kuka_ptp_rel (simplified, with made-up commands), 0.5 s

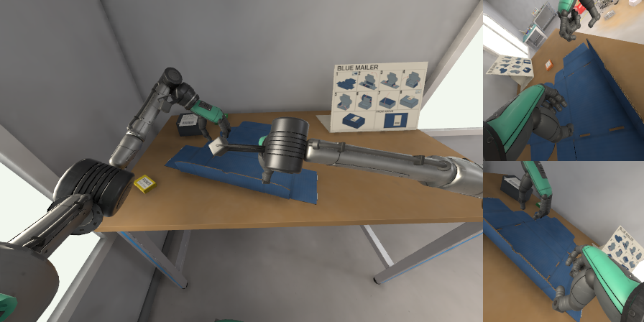R joints 92 28 -82 121 40 -93 83, 481 19 118, 19 2 -98, 98 8 19, 28, tips 16 17 106, 16 77 108, 6 44 74, -10 40 66, -22 39 60. L joints 72 25 -25 59 75 -98 -70, 628 206 105, 10 -3 -99, -7 100 -3, 35, tips 15 -22 124, 21 -73 125, 4 -71 125, -12 -71 122, -28 -72 109. Torso joints 221. Base. Camera 155 16 419, 74 15 -65, 18 -98 -3

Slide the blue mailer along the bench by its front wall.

R: PTP_REL {A1 -0.01, A2 0.05, A3 0.04, A4 0.06, A5 0.00, A6 -0.02, A7 -0.01}
R: GRIP(27.7)
L: PTP_REL {A1 -0.01, A2 0.05, A3 0.04, A4 0.19, A5 0.03, A6 -0.08, A7 0.13}
L: GRIP(22.0)
L: SET_thumb({thumb_x -0.4, thumb_y -4.7, thumb_z -0.3})
L: SET_index({index_x 0.0, index_y 3.4, index_z -0.4})
L: SET_middle({middle_x 0.0, middle_y 3.7, middle_z -0.4})
L: SET_ring({ring_x 0.0, ring_y 1.0, ring_z 0.1})
L: SET_little({little_x -0.3, little_y 2.5, little_z 0.0})
